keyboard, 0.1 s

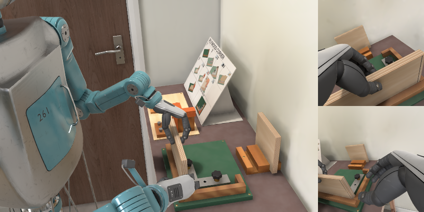R -6 608 673, -10 57 81, 99 0 12, 34, tips 15 22 125, 21 71 125, 4 71 125. L 11 664 932, 6 92 -38, -99 2 -12, 15, tips 15 -30 125, 21 -61 125, 5 -61 126. Base. Camera 816, -4 50 87, 100 8 0

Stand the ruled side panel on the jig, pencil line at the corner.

R> x1 L> z3 thumb 0 1 0 index 0 -1 0 middle 0 -1 0
